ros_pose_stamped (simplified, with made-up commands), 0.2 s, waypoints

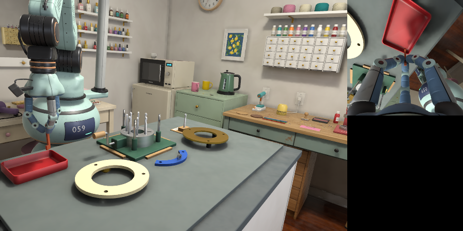R 384 -273 114, 0 0 -100, -100 6 0, 4, tips 0 -10 146, 9 5 147, -8 5 146. Base. Camera 1036 -553 334, -59 76 -25, 78 63 7
pose: {position: {x: 0.3841, y: -0.2735, z: 0.1139}, orientation: {x: -0.685, y: 0.729, z: -0.001, w: 0.001}}
gripper: {position: 0.0037}
thumb: {thumb_x: 0.0000, thumb_y: -0.0097, thumb_z: 0.1464}
index: {index_x: 0.0087, index_y: 0.0053, index_z: 0.1466}
middle: {middle_x: -0.0082, middle_y: 0.0053, middle_z: 0.1461}
base: {forward: 0.0000, left: 0.0000, turn_left: 0.000}

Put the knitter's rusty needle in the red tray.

pose: {position: {x: 0.3877, y: -0.2752, z: 0.0999}, orientation: {x: -0.685, y: 0.728, z: -0.001, w: 0.001}}
gripper: {position: 0.0000}
thumb: {thumb_x: 0.0000, thumb_y: -0.0072, thumb_z: 0.1456}
index: {index_x: 0.0040, index_y: 0.0033, index_z: 0.1442}
middle: {middle_x: -0.0036, middle_y: 0.0032, middle_z: 0.1441}
base: {forward: -0.0001, left: 0.0000, turn_left: 0.000}
